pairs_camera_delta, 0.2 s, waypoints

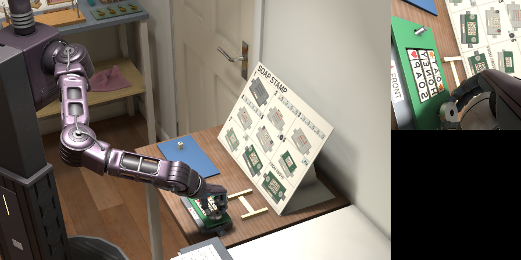R 60 229 1571, 30 89 34, 65 -45 61, 22, tips 13 21 104, 20 56 106, 5 55 105, -8 36 47, -18 35 43. Base. Camera 1140, -3 -82 -57

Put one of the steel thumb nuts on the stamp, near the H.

position x=-1 y=+2 z=+2 grip=-15 thumb thumb_x=+1 thumb_y=+12 thumb_z=-3 index index_x=-1 index_y=-9 index_z=-2 middle middle_x=+0 middle_y=-6 middle_z=-2 ring ring_x=+0 ring_y=-1 ring_z=+0 little little_x=+0 little_y=+0 little_z=+0 | base forward=+0 left=+0 turn_left=+0.0
